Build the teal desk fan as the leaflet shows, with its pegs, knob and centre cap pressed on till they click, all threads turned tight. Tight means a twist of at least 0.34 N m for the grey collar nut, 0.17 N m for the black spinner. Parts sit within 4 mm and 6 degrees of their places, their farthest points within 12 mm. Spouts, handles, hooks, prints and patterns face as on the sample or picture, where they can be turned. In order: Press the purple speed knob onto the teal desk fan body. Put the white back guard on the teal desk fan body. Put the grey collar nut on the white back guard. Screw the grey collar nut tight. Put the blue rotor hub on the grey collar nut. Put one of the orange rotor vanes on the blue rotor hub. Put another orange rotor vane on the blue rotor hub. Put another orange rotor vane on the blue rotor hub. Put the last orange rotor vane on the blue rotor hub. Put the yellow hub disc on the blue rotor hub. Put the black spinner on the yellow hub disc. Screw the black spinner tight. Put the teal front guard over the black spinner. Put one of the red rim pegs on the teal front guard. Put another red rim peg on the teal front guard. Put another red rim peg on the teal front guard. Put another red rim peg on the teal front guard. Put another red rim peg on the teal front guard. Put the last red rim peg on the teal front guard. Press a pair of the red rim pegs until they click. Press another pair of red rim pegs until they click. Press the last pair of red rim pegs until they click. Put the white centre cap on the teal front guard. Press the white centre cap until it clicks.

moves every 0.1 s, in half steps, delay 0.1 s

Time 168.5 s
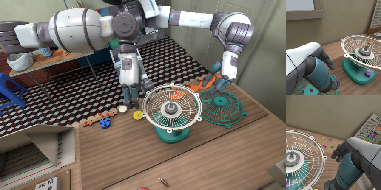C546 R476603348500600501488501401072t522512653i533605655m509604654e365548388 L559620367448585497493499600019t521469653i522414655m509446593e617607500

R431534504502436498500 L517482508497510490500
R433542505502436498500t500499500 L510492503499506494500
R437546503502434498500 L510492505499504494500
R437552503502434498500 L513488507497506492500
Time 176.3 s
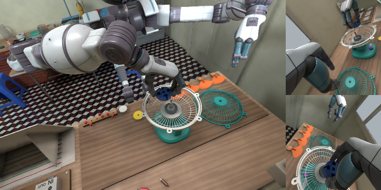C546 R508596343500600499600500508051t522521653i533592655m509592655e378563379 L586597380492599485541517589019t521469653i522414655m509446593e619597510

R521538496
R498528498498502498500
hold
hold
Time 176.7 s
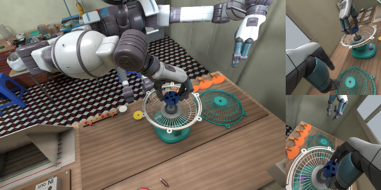C546 R513602342500600498600500507051t522521653i533592655m509592655e384565378 L586597380492598484541517589019t521469653i522414655m509446593e619598510

hold
hold
R500506500500498500500
R500512502502496500500
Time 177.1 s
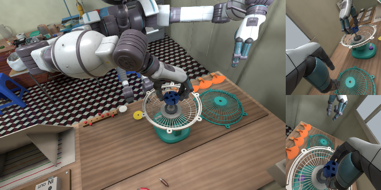C546 R513602343501600498600499507051t522521653i533592655m509592655e383565378 L586597380492598484541517589019t521469653i522414655m509446593e619598510

R502514502
R502512500
R500514500
R500516500
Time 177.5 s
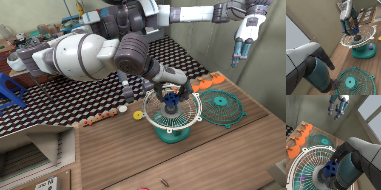C546 R513605343501600499600499509051t522521653i533592655m509592655e384567377 L586597380492598484541517589019t521469653i522414655m509446593e619598510

Rt500512498i500494499m500493498
R500504500
hold
hold
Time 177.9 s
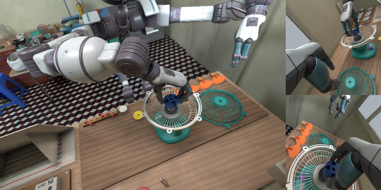C546 R513607343501600499600500509051t522521653i534592655m509592655e384568377 L586597380492598484541517589019t521469653i522414655m509446593e619598510

R500508500
R500518500
R500528500e496506500
R500528500
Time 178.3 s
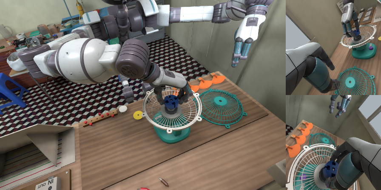C546 R513609343501600499600499509051t522521653i534592655m509592654e383569377 L586597380492598484541517589019t521469653i522414655m509446593e619598510

R500522500
R500516500
R500508500
hold
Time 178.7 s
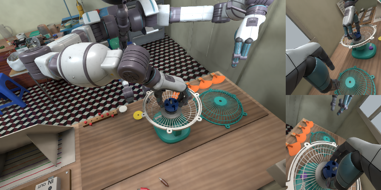C546 R513613343501600499600499509051t522521653i534592654m509592654e383570377 L586597380492598484541517589019t521469653i522414655m509446593e619597510

hold
Rt501507500i500498500m500497500
R500502500t501500500i500500501m500499500
R500500500t500499500i500501500m500501500
R500498500
R500490500t500499500i500501500m500501500
R500478500i500502500m500501500
R500456500t500495500i500506500m500506500
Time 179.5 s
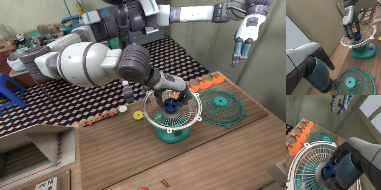C546 R513612343501600499600500509055t522518653i534593655m509594655e383570377 L586597380492598484541517589019t521469653i522414655m509446593e619597510

R500442500t500493500i500508500m500509500e503472506
R500442502t500495500e503472506
R500456502t500499500m500504500e506476505
R500474500
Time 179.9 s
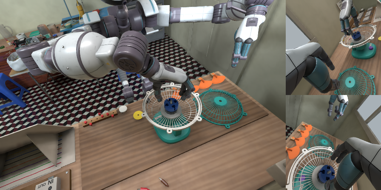C546 R513602343501600499600499509068t521513653i534601655m509602655e384566377 L586597380492598484541517589019t521469653i522414655m509446593e619598510

hold
hold
hold
hold
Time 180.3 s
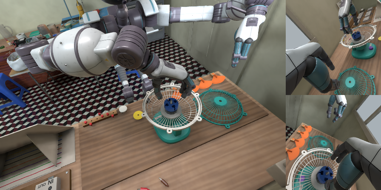C546 R513599343501600499600499509067t522514653i534601655m509602655e384564378 L586597380492598484541517589019t521469653i522414655m509446593e619597510

Rt500499500i499502500m500499499
Rt500493501i497509501m498486495
Rt500484501i494519501m498464476
Rt500478500i492520500m499457454
Rt500479498i491516498m500468450
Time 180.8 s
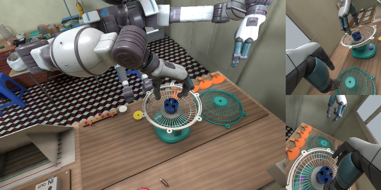C546 R513599343501600499600499509073t521503654i530616656m508577641e384564378 L586597380492598484541517589019t521469653i522414655m509446593e619597510

Ri493510497m501486467
hold
Rm501499493
Rm500500494
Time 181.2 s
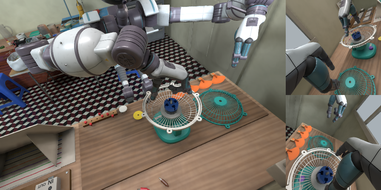C546 R513599343501600499600499509084t521486652i522629653m508554598e384564378 L586597380492598484541517589019t521469653i522414655m509446593e619597510

R503500506t500508501i500497501
R506500521500498500500t500512502i500494502
R513500544500496500500t500514501i500491502
R521500567500492498500t500512500i500489501
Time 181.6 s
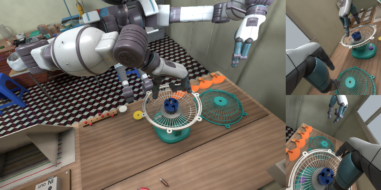C546 R514600345501600499600499509074t522495653i522625654m508554593e384564378 L586597380492598484541517589019t521469653i522414655m509446593e619597510

R527500587500492500500t500510500i500489500e504488502
R528500596502490500500t500510500i500490500e504482504
R529500600502490500500t500509498i500490499
R529504598502490500500t501510492i500490497
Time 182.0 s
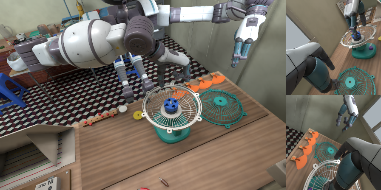C546 R519600362501600499599499515054t522508653i522611655m508554593e385562378 L586597380492598484541517589019t521469653i522414655m509446593e619598510

R528520592502490500500t502512484i500489492
R525540583502490500500t502510482i501490487e517508496
R520564571502490500500t501507487i502491483e515518494
R516580554502490500500t501506494i503491488e513528491
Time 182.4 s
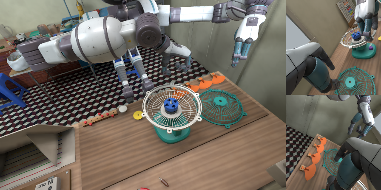C546 R524605380500600499598500522032t524523637i523596644m508554593e388562378 L586597380492598484541517589019t521469653i522414655m509446593e619598510

R512592542504490500500t500508498i502491494e513538489
R510596535502490500500t500510500i501490499e509542489
R510596537502492498500t500507500i501489500e513548489
R510596537502492498500i501495500e515550490
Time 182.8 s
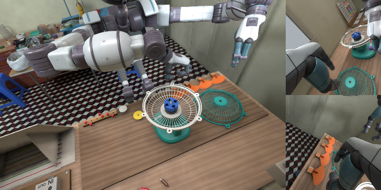C546 R527623389500600500596500529017t524532633i525585635m508554593e390568376 L586597380492598484541517589019t521469653i522414655m509446593e619597510

R508592533502492500500t500504500i501495500e515544492
R509586527500492500500t500502500i500499500e513538493
R506572521t500497499i500496499m500500499
R503558510t500497500i500499500m501500500
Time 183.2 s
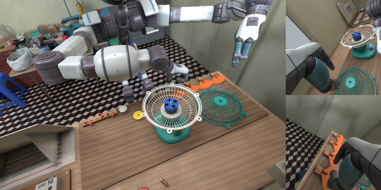C546 R529641395500600501594500533010t524536634i526579635m508554593e393577374 L586597380492598484541517589019t521469653i522414655m509446593e619597510

R500534500t500501500i500498500
Rt500504500m500500501
R498504500t500505500
Rt500500499
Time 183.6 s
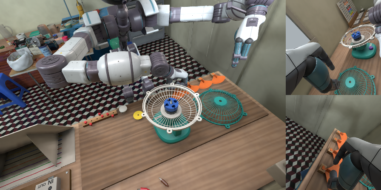C546 R529647396500600501594500533009t524536633i526577635m509554593e394581374 L586597380492598485541517589019t521469653i522414655m509446593e619597510

Rt500502499i501497499m500500499
Rt500499500i500499500m500501500
R502510500500498500500t500499500
R502520500t500502499i500498499m500500499
R500528500t500502500i500501500m500500501
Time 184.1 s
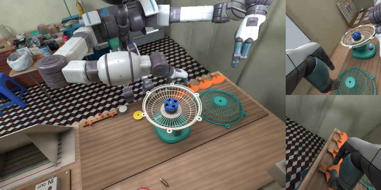C546 R529648396500600501594500534007t524537633i527576635m508554593e394582374 L586597380492598484541517589019t521469653i522414655m509446593e619597510

R500528500e502512498
R500528502t500501501m500500501e504510498
R500524502e500506500
R500512500
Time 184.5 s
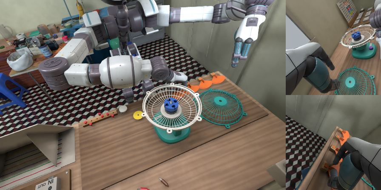C546 R529654396500600501594500534006t524539633i527577635m508554593e395585373 L586597380492599485541517589019t521469653i522414655m509446593e619598510

hold
hold
hold
hold
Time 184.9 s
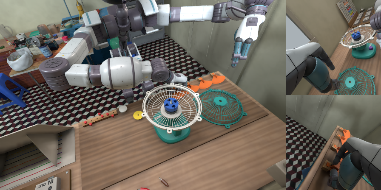C546 R529655396500600501594500534006t524539633i527577635m508554593e395585374 L586597380492598484541517589019t521469653i522414655m509446593e619597510

R500500500
Rt500502500i500499500
Rt500505500i501495500
hold
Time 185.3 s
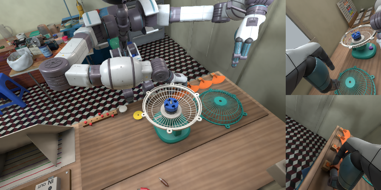C546 R529655396500600501594500534004t524540633i527576635m508554593e395585374 L586597380492598484541517589019t521469653i522414655m509446593e619597510

Ri500495500
Rt500503500i500495500
hold
Rt500503500i501495500
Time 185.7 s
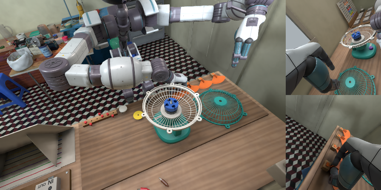C546 R529655396500600501594500534000t524545633i527570635m508554593e395585374 L586597380492598484541517589019t521469653i522414655m509446593e619597510

Rt500500499i500499499
Rt500503498i500497498m500500497
R500492500t501507496i501494496m500499496
R500484500t501508496i501493496
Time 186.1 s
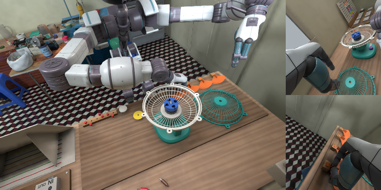C546 R529655396500600501594500534000t524546633i528567634m509554592e395585374 L586597380492598484541517589019t521469653i522414655m509446593e619597510

R500476500t501508497i501493497m500500496
R500474500m500500496
R500472500i502492497m500500496
R500474500t501508496m500500496
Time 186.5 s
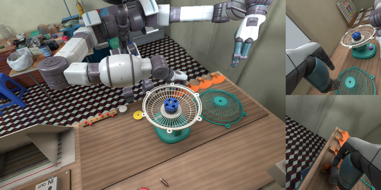C546 R529650396500600501594500534000t524547632i528567635m509554587e395583374 L586597380492598484541517589019t521469653i522414655m509446593e619597510

R500484500t501509496m500500496
Ri501492495m500500496
hold
Rm500501497
